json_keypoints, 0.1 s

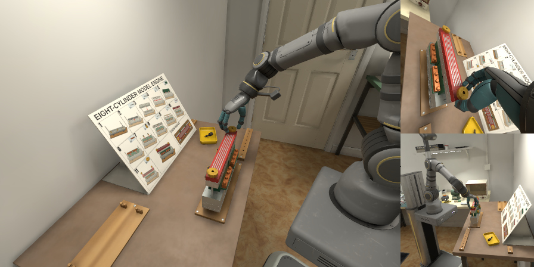R 447 29 172, 0 -1 -100, 50 87 -1, 34, tips 13 16 105, 20 62 105, 5 63 106. Base. Camera 151 532 521, 55 -63 -54, -76 -65 -1
{"arm": {"points": [448.0, 30.6, 292.0, 434.0, 5.9, 172.3, 460.9, 52.4, 171.6], "thumb": [12.6, 16.2, 104.5], "index": [20.3, 62.1, 105.3], "middle": [5.4, 62.9, 105.6]}, "base": [0.0, 0.0, 0.000]}

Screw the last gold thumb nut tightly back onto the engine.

{"arm": {"points": [447.7, 29.9, 291.7, 453.9, 2.8, 171.8, 442.7, 56.0, 171.5], "thumb": [12.8, 16.0, 104.5], "index": [20.3, 62.2, 105.2], "middle": [5.4, 62.2, 105.5]}, "base": [-0.1, -0.1, 0.000]}
